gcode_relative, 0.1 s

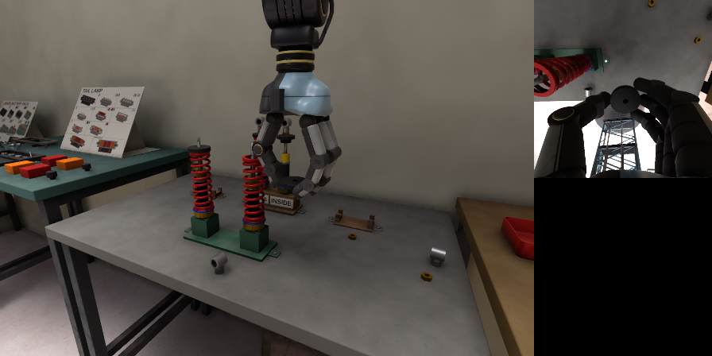R 587 -116 197, 0 -1 -100, -16 -99 1, 45, tips 0 -31 175, 30 26 176, 0 37 179, -30 26 177. Camera 141 -244 343, 89 35 -30, 37 -93 0

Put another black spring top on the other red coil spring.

G91 G1 X5.7 Y17.2 Z20.0 A0.0 B0.0 C0.0 S30.6
